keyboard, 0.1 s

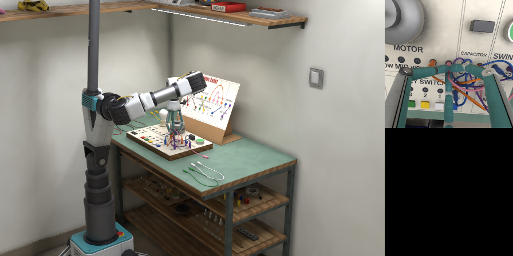R -105 1040 2787, 0 100 0, 21 0 -98, 2, tips 0 -6 199, 6 4 199, -8 4 199. Base. Camera 1935, 0 34 94, 100 0 0

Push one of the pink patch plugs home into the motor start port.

> f2 x1
